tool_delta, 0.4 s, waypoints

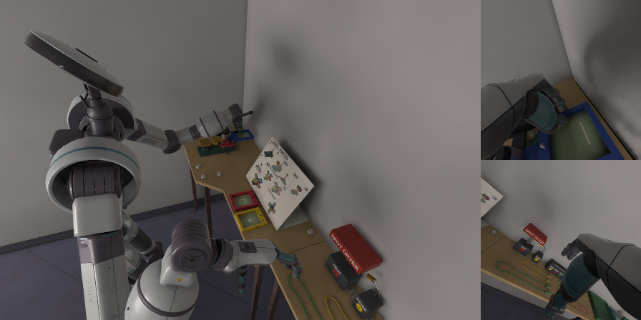R 91 633 307, 34 93 -15, 92 -30 24, 119, tips 21 -14 152, 30 130 154, 6 130 155. L 21 922 1510, 20 98 8, 32 2 -95, 6, tips 22 -46 153, 33 -72 155, 8 -72 154. Base. Camera 1019, 2 62 78, 100 -3 0

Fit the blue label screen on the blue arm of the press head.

R500500500t500500500i500500500m500500500 L497501505500501500494t502473489i497516494m500512493 B500500500
